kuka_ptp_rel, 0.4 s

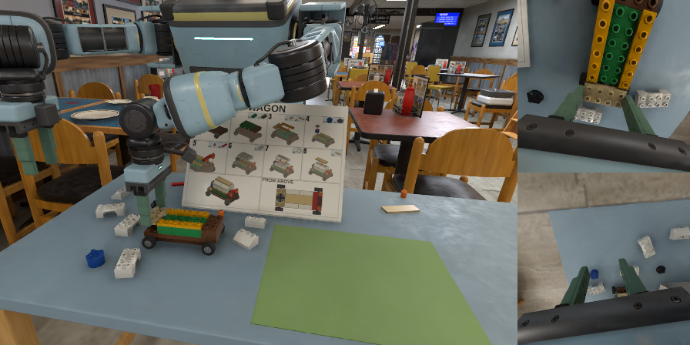R joints 112 32 -90 80 -93 88 -60, 587 -194 186, 0 0 -100, -95 -30 0, 49. L joints 106 6 -104 79 -97 73 -3, 492 -19 64, 1 0 -100, 98 19 1, 63. Torso joints 415. Base. Camera 982 383 401, -88 -29 -37, -32 95 2

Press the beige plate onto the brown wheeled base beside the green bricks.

L: PTP_REL {A1 -1.21, A2 -0.13, A3 -0.67, A4 -0.95, A5 -0.83, A6 -1.05, A7 -0.39}
L: GRIP(51.8)
